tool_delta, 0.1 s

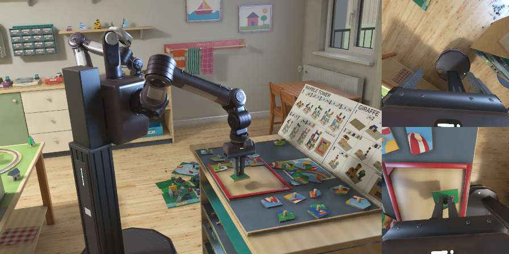R 157 593 1207, 0 100 0, -95 0 -32, 11. L -298 463 1800, 0 100 0, 74 0 -67, 110. Base. Camera 667, -1 32 95, 100 4 0

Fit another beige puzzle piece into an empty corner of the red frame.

R534519502500500512489 L500500500 B500500500
